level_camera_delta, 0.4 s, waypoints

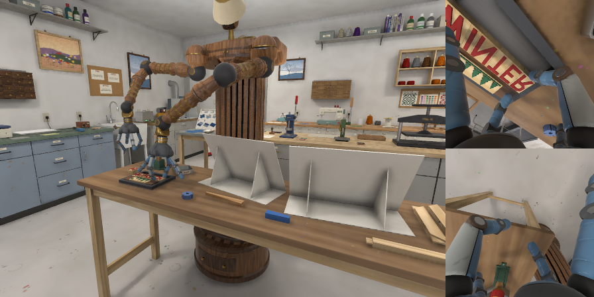R -648 329 1590, 0 100 0, 86 0 52, 58, tips 0 -39 179, 147 0 157, 0 39 179, -146 0 157. L -336 395 1171, -8 98 -16, 44 18 88, 59, tips 0 39 179, 143 0 160, 0 -39 179, -146 0 157. Base. Camera 1236, 0 20 98, 100 0 0

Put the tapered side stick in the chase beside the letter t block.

R500500500500500500501i500500500m500500500r499500500 L503500505500500500499t500500500i504500497m500500500r500500500 B500500500
